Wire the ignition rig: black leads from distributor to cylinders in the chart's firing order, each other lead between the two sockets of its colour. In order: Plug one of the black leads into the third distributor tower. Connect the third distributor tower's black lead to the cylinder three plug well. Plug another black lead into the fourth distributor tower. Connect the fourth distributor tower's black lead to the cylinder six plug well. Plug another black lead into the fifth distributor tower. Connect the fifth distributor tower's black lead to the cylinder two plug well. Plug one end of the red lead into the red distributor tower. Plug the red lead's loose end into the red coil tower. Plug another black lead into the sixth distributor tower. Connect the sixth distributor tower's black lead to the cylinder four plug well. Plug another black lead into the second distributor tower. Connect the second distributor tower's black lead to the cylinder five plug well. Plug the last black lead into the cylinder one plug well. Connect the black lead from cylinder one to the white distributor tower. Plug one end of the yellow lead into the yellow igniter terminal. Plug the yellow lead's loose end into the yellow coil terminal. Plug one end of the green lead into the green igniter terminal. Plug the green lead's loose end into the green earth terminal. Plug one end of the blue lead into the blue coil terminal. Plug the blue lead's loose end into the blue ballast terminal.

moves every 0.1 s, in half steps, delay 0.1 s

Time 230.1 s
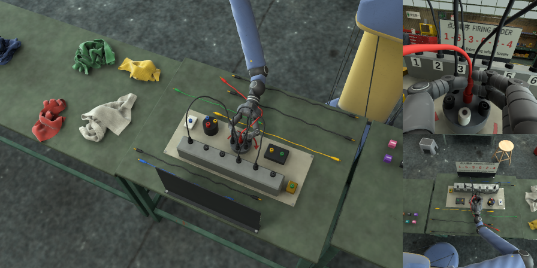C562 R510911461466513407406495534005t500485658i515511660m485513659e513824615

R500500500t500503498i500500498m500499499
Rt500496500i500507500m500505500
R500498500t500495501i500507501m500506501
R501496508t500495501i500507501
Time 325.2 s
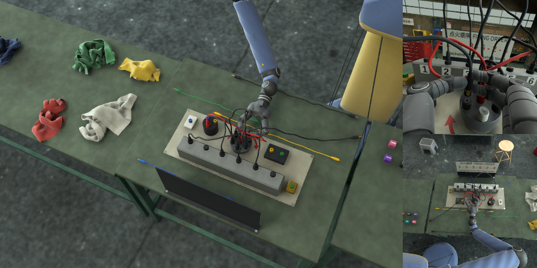C562 R520908462459506409409495541007t500484658i515513660m485514661e517828608

R506506504497500503500
R504504505
R503504503
R502504499
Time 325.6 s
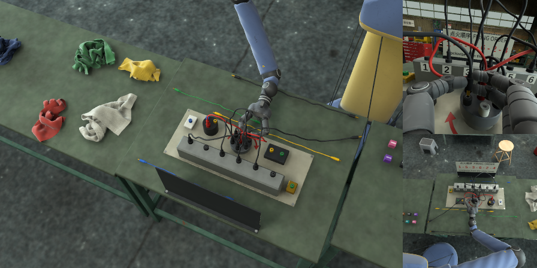C562 R520910463459504409409495541007t500484658i515513660m485514661e518830607

R500502496
R500500496
R500500496
R500502496t500507497i500494497m500493497
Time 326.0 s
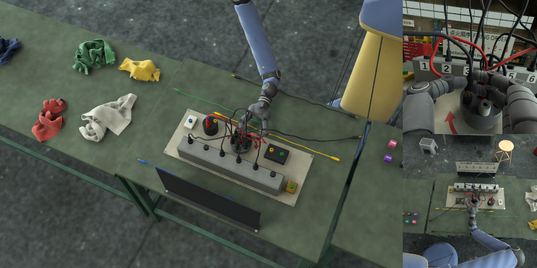C562 R520911462459504409409495541007t500484658i515513660m485514660e518831607

R503496503t500508496i500493496
Rm500493497
hold
hold
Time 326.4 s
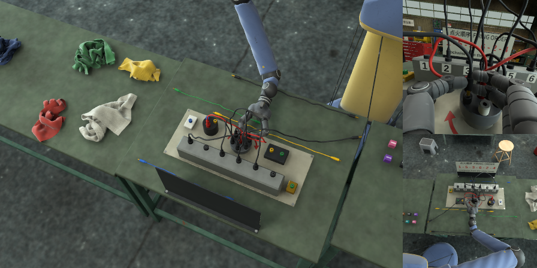C562 R520911462459504409409495541007t500484658i515513660m485514661e518831607

hold
hold
R504498498
hold
